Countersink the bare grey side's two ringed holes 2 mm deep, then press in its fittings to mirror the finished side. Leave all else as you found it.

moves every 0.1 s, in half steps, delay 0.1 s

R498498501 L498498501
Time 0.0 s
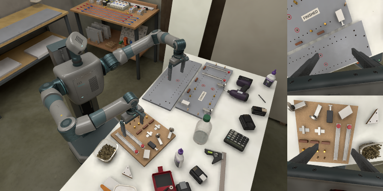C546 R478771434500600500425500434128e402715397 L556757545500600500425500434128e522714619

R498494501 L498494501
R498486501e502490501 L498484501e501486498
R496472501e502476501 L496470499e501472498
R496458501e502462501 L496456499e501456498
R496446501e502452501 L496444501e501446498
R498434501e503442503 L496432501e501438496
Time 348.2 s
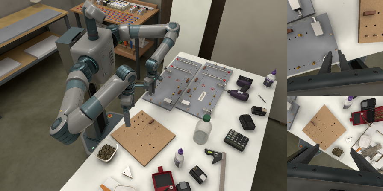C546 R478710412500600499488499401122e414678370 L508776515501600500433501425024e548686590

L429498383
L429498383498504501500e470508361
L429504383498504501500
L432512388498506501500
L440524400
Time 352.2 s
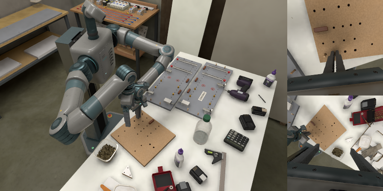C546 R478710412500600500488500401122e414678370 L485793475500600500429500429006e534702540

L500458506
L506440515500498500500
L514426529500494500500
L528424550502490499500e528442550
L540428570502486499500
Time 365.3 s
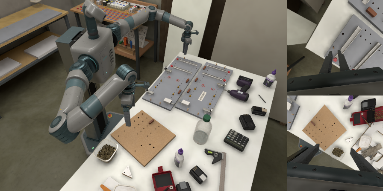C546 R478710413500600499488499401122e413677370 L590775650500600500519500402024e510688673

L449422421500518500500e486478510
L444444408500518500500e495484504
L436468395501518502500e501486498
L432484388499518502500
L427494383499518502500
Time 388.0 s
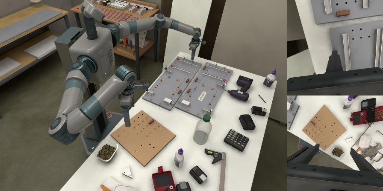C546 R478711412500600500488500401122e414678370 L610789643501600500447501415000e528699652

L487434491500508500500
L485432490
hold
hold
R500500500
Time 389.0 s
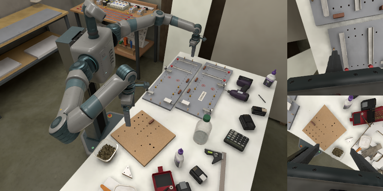C546 R478710413500600499488499401122e413677370 L608779642501600500444500417000e526692656

L468400444500526500500
L456404429500528500500
L446424415500530500500e487462514
L440448402500532500500
L435472391501532502500
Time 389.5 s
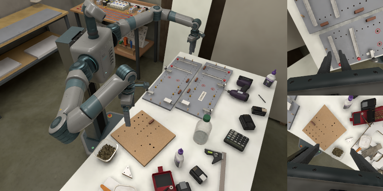C546 R478710413500600499488499401122e413678370 L601762628502600500429501429028e522685661

L431488382501532502500
L427496377501532502500
L425498375499532502500e517492479
L425500375499532502500e523490471
L427500375498532501500e531490461
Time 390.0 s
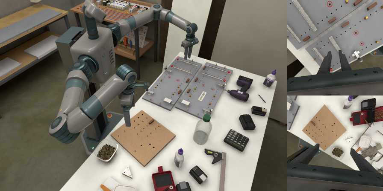C546 R478710413500600499488499401122e413678370 L586759603501600501415502448028e522682660

L427500375500532500500
L427500375500532500500
L425500377499532502500
L425500377499532502500e541494437
L425500377499532502500e544490426
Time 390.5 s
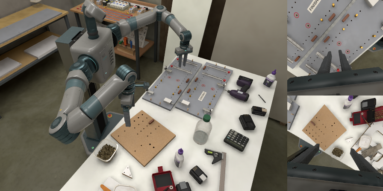C546 R478710413500600499488499401122e413678370 L571760576501600501405502469028e529680651

L427498377500532500500
L427500377500532500500
L427500377498532501500
L427500377499532502500e542494395
L427498377499532502500
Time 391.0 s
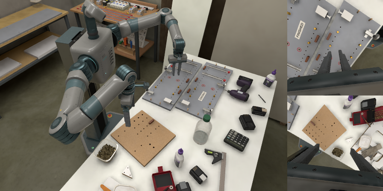C546 R478710412500600499488499401122e413678370 L556760550501600501400501493028e538679634

L427498377500530500500
L425500377500530500500
L425500377498532501500
L428500379498532501500e519500371
L428498379498532501500e512498368
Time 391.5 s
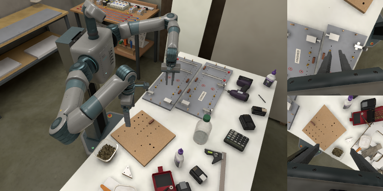C546 R478710412500600499488499401122e413678370 L541760523501600501401501516028e546678609

L428500379500532500500e505496366
L428500379500532500500
L428500379498532501500
L428500379498532501500
L428504381498532501500
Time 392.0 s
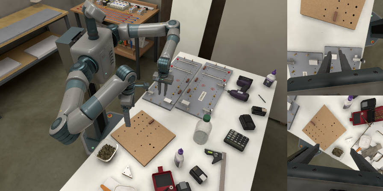C546 R478710412500600500488500401122e414678370 L526760497501600501408501539028e546677580

L432516388498532501500e471516371
L437534397498532501500
L444560409498532501500
L454582423498530501500
L462596438498528499500
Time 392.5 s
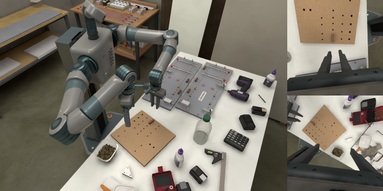C546 R478710412500600500488499401122e414678370 L513767474500600501419500559028e541682554

L470596452498524499500
L478580466498518499500
L486560479499512498500
L493536489
hold
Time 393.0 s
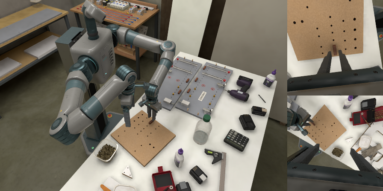C546 R478710412500600500488499401122e414678370 L508785465501600501429500570028e536695542

L499504502498500501500
hold
hold
hold
hold
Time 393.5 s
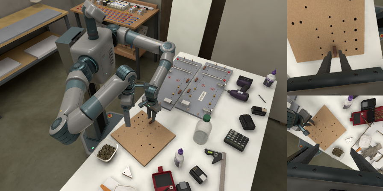C546 R478710412500600500488500401122e414678370 L507786464501600500429500571028e535697542

hold
hold
L501498504
hold
hold
L499498502
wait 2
L498506501
L496516501e496506493
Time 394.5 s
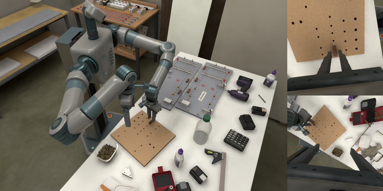C546 R478710412500600500488500401122e414678370 L508786465501600500429500571028e536697542

L496526501
L498528501
L498526501
L499520502
hold
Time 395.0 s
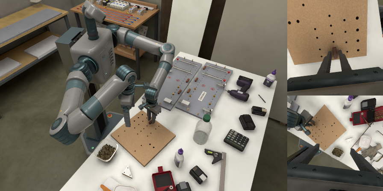C546 R478710412500600500488500401122e414678370 L507791464501600500429500571028e535699541

hold
hold
L498498501501500502500
hold
hold
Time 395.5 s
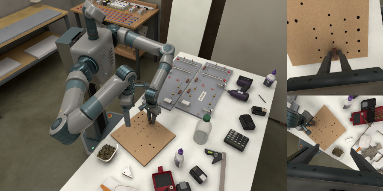C546 R478710412500600500488500401122e414678370 L507793464500600500429500571028e535700541

L499498502
L499498502499500498472
hold
hold
hold
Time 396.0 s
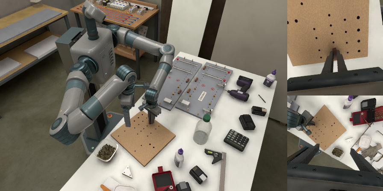C546 R478710412500600500488500401122e414678370 L507793464501600500429500571013e535700541

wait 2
L499492502
L499484502
L499470504
L502454506
L508434512
L512416522
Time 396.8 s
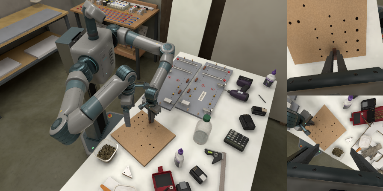C546 R478710412500600500488500401122e414678370 L507789464501600500429500571013e535698541

Re502502499 L522398535501498502500e521434540
L530390548e522428550
Re498498501 L541394559501496502500e529428567
L547406572500496500500
L557428586500496500500
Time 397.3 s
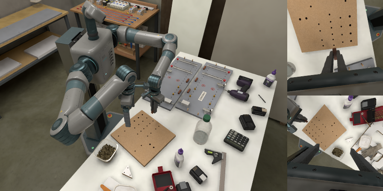C546 R478711412500600500488500401122e414679370 L513769471500600500428500570013e540685551

L566454598500496500500
L575476608
L579490615502494499500
L582496619e517496624
L582498619502494499500e511496623
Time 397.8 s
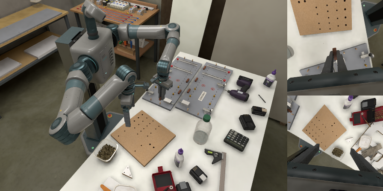C546 R478710412500600500488500401122e414678370 L529759494500600500426500567013e547678579

L582498619e504496623
L580498619500496500500
L582498619500496500500
L582498619500496500500
L582498619502496499500
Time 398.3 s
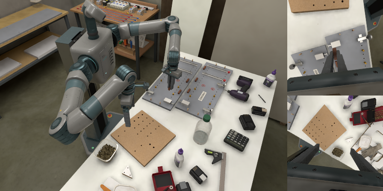C546 R478710412500600500488500401122e413678370 L545759516500600500424500565013e547678601

L582498619502496499500e480500601
L582498619502494499500
L583498621
L583500621500496500500
L583500621499496498500
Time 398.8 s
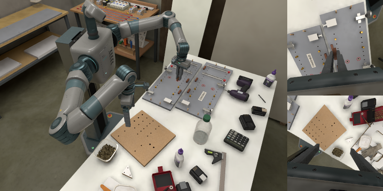C546 R478710412500600500488500401122e413678370 L563759541500600500422500562013e542679623

L582498619499496498500e473504568
L582498619499494498500e475502559
L582496619e475502552
L582498619502496499500e477508546
L582500619502496499500e481508536
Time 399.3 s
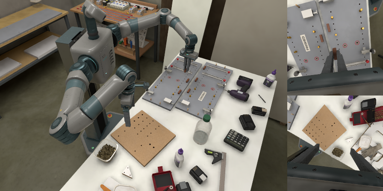C546 R478710413500600500488500401122e413678370 L581759566500600499420500560013e536681639

L581500617501496498500e486506526
L581502617501494498500
L579508613
L572524605501496498500
L565546594501496498500
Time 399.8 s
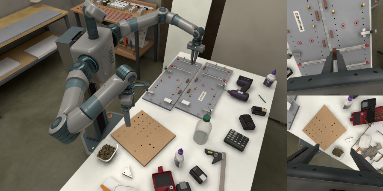C546 R478710413500600499488499401122e413678370 L598760591500600500418500557013e533683645

L557574580499496498500
L547596568499496498500e517550477
L538606554501496498500e515554473
L530602544501496498500e516552469
L521584530
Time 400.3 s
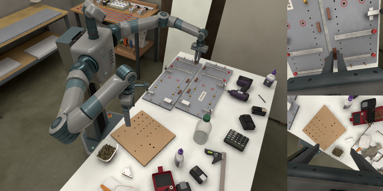C546 R478710413500600499488499401122e413678370 L610775608499600499416500555013e534691643

L514564521
L505538511
L501516504
hold
hold
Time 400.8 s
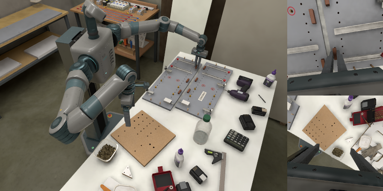C546 R478710413500600499488499401122e413678370 L614788612500600500416500554013e536698640

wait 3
L498498499
hold
hold
L496502501500498500500
L494508502
L494510502
L496510501
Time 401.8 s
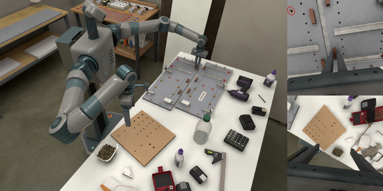C546 R478710413500600499488499401122e413678370 L613789612500600500415500553013e536699640

L498508501
L498508501
L498510501
L498510501
L498512501
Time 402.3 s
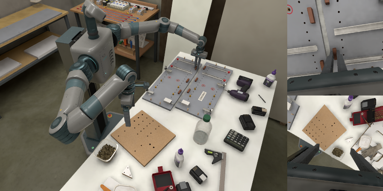C546 R478710413500600499488499401122e413678370 L613791612500600500415500553013e536700639

L498512501
L498512501
L498508501
hold
hold
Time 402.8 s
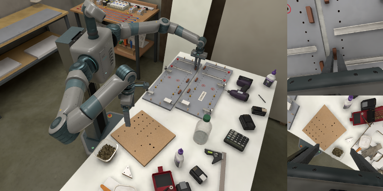C546 R478710413500600500488500401122e413678370 L613793612500600500415500553013e536701639

L498510501
L496516501
L496520501
L496524501
L497530503
L497536503
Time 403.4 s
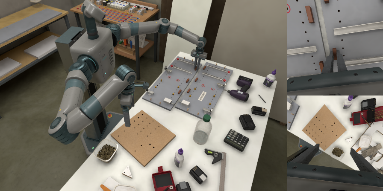C546 R477710412500600500488500401122e413678370 L613793612501600500415500553013e536701639

L497542503
L495548504
hold
hold
hold
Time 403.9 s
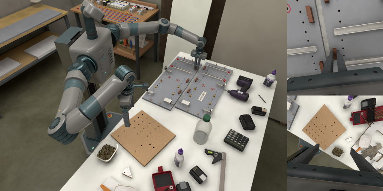C546 R477710412500600500488500401122e414678370 L613793612501600500415501553013e536702638

L495534504
L496522501
L496512501
L496506501
L496502501e503494497
L496500501
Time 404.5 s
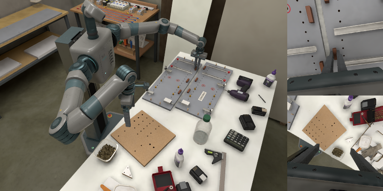C546 R478710413500600500488500401122e414678370 L613793612501600500415500553013e536702639

hold
hold
hold
L498500499500500500515
hold
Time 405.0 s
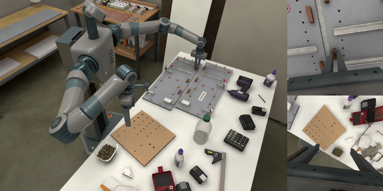C546 R478710413500600499488499401122e413678370 L613793612500600500415500553013e536700639

L498498501
hold
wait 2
L498494501
L498486501
L498474501
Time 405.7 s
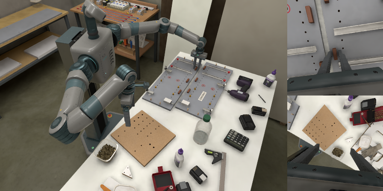C546 R478710413500600499488499401122e413678370 L613793612500600500415500553028e536700639

L496462501
L494446500
L489434499
L481422497
L474420497
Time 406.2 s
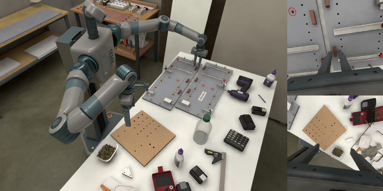C546 R478710413500600499488499401122e413678370 L613785612501600500415500553028e535696642

L477440498e491468519
hold
hold
L498498501
hold
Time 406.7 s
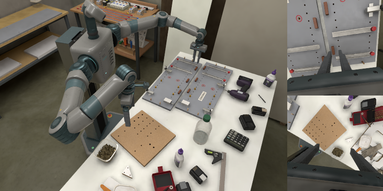C546 R478710413500600499488499401122e413678370 L609774612501600500415500553028e533690646

hold
L479462498500500500540
L459428495500500500540
L447400494500500500540
L441396495500500500540
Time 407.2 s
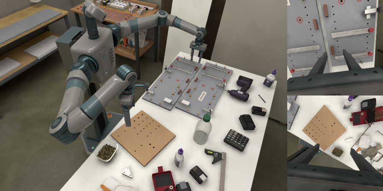C546 R478710413500600499488499401122e413678370 L606768611500600500415500553068e529686651

L441396495498500501534e473458536
L445402494e475456530
L451414495
L460430496
L472456497501500502500
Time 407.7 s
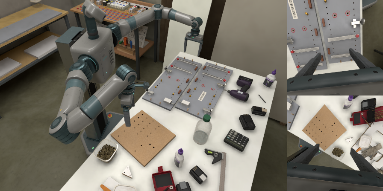C546 R478710413500600499488499401122e413678370 L596749610501600500415501553110e524679658

hold
L494492500
hold
hold
hold
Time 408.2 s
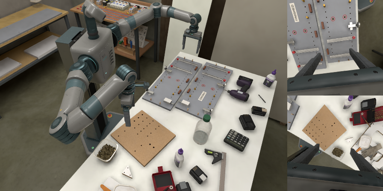C546 R478710413500600499488499401122e413678370 L592744610500600500415500553110e523677659

hold
hold
hold
hold
hold
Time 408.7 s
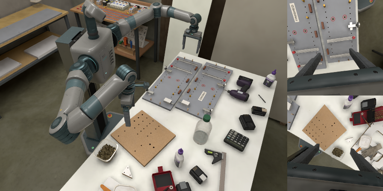C546 R478710413500600499488499401122e413678370 L592743610500600500415500553110e523677659

hold
hold
hold
hold
hold
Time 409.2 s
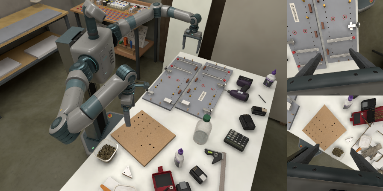C546 R478710413500600499488499401122e413678370 L592743610500600500415500553110e523677659

done
